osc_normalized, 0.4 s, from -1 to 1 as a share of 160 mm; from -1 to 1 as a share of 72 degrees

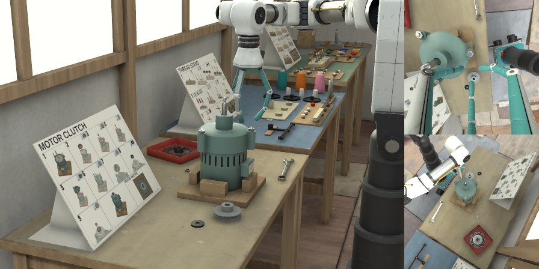R 400 -146 259, 0 0 -100, -73 69 0, 44, tips 0 -29 200, 25 14 199, -24 14 200. Base. Camera 59 1417 696, 28 -91 -29, -96 -29 1

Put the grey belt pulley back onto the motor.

[0.027, 0.212, -0.053, -0.001, 0.002, 0.229, 0.50, 0.000, 0.000, 0.000, 0.000, 0.000, 0.000, 0.000, 0.000, 0.000, 0.000, 0.000, 0.000]
